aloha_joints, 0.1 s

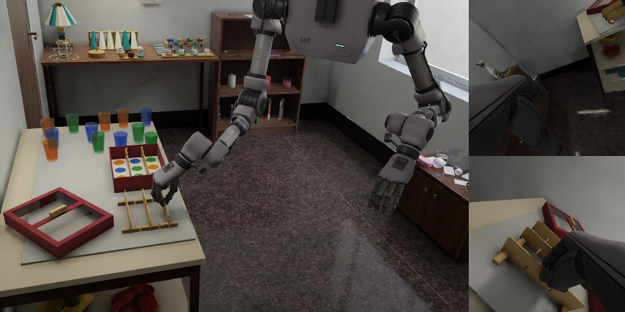R joints 10 0 66 -34 -46 54, 531 -336 53, 5 -6 -100, 80 -59 8, 0, tips 15 42 123, 21 55 125, 5 53 124, -11 40 60, -27 37 54. L joints -26 28 130 24 -63 2, 349 320 193, 0 0 -100, -96 28 0, 96, tips 15 12 123, 26 -105 124, 5 -106 125, -16 -106 122, -40 -102 103. Torso joints 603. Base. Camera 1550 394 862, -81 -38 -45, -45 89 6
[-0.450, 0.497, 2.266, 0.427, -1.096, 0.038, 1.00, 0.015, 0.012, 0.123, 0.026, -0.105, 0.124, 0.005, -0.106, 0.125, -0.016, -0.106, 0.122, -0.040, -0.102, 0.103, 0.167, 0.000, 1.153, -0.595, -0.800, 0.936, 0.00, 0.015, 0.042, 0.123, 0.021, 0.055, 0.125, 0.005, 0.053, 0.124, -0.011, 0.040, 0.060, -0.027, 0.037, 0.054, 0.603, 0.000, 0.000, 0.000]

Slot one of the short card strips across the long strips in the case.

[-0.450, 0.497, 2.265, 0.427, -1.096, 0.038, 1.00, 0.015, 0.012, 0.123, 0.026, -0.105, 0.124, 0.005, -0.106, 0.125, -0.016, -0.106, 0.122, -0.040, -0.102, 0.103, 0.160, -0.001, 1.197, -0.577, -0.831, 0.907, 0.00, 0.020, 0.075, 0.104, 0.019, 0.035, 0.116, 0.005, 0.038, 0.115, -0.011, 0.040, 0.059, -0.027, 0.039, 0.053, 0.603, 0.000, 0.000, 0.000]
